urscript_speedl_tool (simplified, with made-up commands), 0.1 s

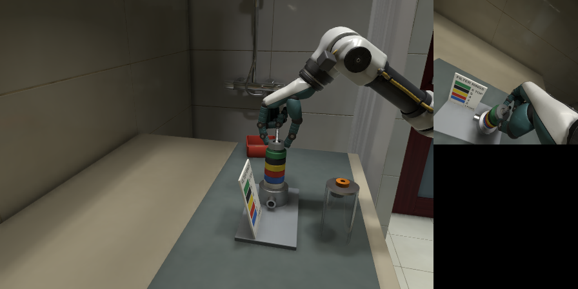R 129 243 643, -5 99 -12, -93 0 36, 16, tips 14 25 124, 15 68 125, 6 44 68, -10 41 61, -21 40 55. Base. Camera 410, 0 37 93, 100 1 0

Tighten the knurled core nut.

speedl(in_tool([-0.002, -0.003, 0.001, -0.27, 0.00, 1.98]), a=5)
rq_move(251)
set_thumb([0.000, 0.000, 0.000])
set_index([0.000, 0.000, 0.000])
set_middle([0.000, 0.000, 0.000])
set_ring([0.009, -0.001, -0.014])
set_little([-0.003, 0.000, -0.011])
set_base([0.000, 0.000, 0.00])
